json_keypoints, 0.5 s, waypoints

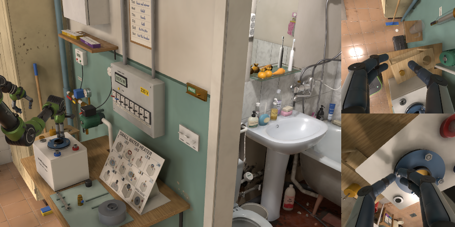R 591 126 238, 0 0 -100, -64 -77 0, 5, tips 0 -13 145, 12 8 145, -12 10 146. L 550 439 322, 31 14 -94, 87 -44 22, 42, tips 0 30 146, 12 -28 146, -12 -29 147. Base. Camera -407 -1610 1207, 68 62 -40, 67 -74 1
{"right": {"points": [591.8, 126.0, 357.9, 599.6, 136.0, 237.9, 583.4, 116.4, 237.9], "thumb": [0.0, -13.5, 144.8], "index": [11.5, 7.9, 145.3], "middle": [-11.5, 10.2, 146.2]}, "left": {"points": [512.5, 422.3, 434.3, 576.8, 425.8, 328.5, 523.3, 452.9, 314.8], "thumb": [0.0, 30.0, 145.6], "index": [11.5, -28.5, 146.4], "middle": [-11.5, -28.9, 146.6]}, "base": [0.0, 0.0, 0.000]}

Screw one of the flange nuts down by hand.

{"right": {"points": [591.1, 126.6, 355.2, 593.2, 136.5, 235.2, 588.8, 117.0, 235.2], "thumb": [0.0, -9.8, 144.1], "index": [11.5, 5.5, 145.4], "middle": [-11.5, 6.1, 146.2]}, "left": {"points": [512.6, 422.6, 434.2, 577.1, 426.1, 328.4, 523.2, 453.3, 314.6], "thumb": [0.0, 29.9, 145.0], "index": [11.5, -28.7, 146.4], "middle": [-11.5, -29.0, 146.7]}, "base": [0.1, 0.1, 0.000]}
